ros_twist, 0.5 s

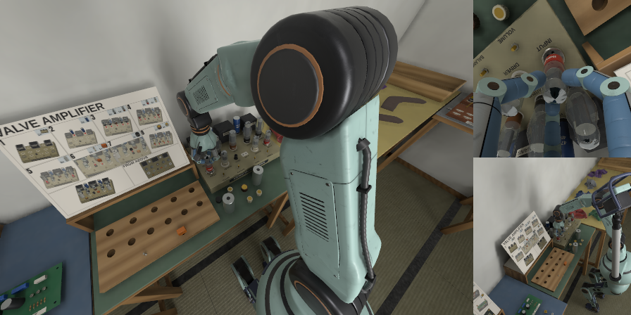R 445 58 142, 0 -1 -100, 90 43 0, 23, tips 0 -16 146, 18 11 145, -19 12 146. Base. Camera 44 170 629, 55 -34 -77, -52 -85 0

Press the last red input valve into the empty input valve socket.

twist: {linear: {x: -0.003, y: 0.001, z: -0.024}, angular: {x: 0.00, y: -0.01, z: 0.00}}
gripper: {position: 0.009}
thumb: {thumb_x: 0.000, thumb_y: 0.000, thumb_z: 0.000}
index: {index_x: -0.001, index_y: 0.003, index_z: 0.002}
middle: {middle_x: 0.000, middle_y: 0.000, middle_z: 0.000}
cmd_vel: {linear: {x: 0.000, y: 0.000}, angular: {z: 0.000}}
